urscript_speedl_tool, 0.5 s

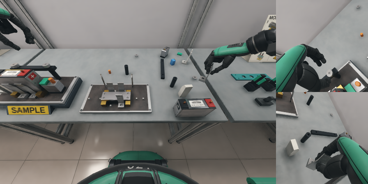R 338 279 341, 1 100 1, -72 1 70, 0, tips 15 37 124, 24 50 126, 7 52 125, -10 42 57, -21 41 52. L -436 161 358, 0 100 0, -17 0 -98, 36, tips 15 -21 124, 24 -72 125, 7 -72 126, -10 -40 66, -22 -39 59. Base. Head 0 45. Camera 435, 0 79 61, 100 0 0

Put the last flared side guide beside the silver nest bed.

speedl(in_tool([0.012, 0.008, -0.036, -0.01, 0.01, -0.08]), a=5) # right
rq_move(255) # right
set_thumb([0.000, 0.000, 0.000]) # right
set_index([0.000, 0.000, 0.000]) # right
set_middle([0.000, 0.000, 0.000]) # right
set_ring([0.000, 0.002, -0.002]) # right
set_little([0.000, 0.000, 0.000]) # right
speedl(in_tool([0.000, 0.000, 0.000, 0.00, 0.00, 0.00]), a=5) # left
rq_move(158) # left
set_thumb([0.000, 0.000, 0.000]) # left
set_index([0.000, 0.000, 0.000]) # left
set_middle([0.000, 0.000, 0.000]) # left
set_ring([0.000, 0.000, 0.000]) # left
set_little([0.000, 0.000, 0.000]) # left
set_base([0.000, 0.000, 0.000])
set_head([0.00, 0.00])
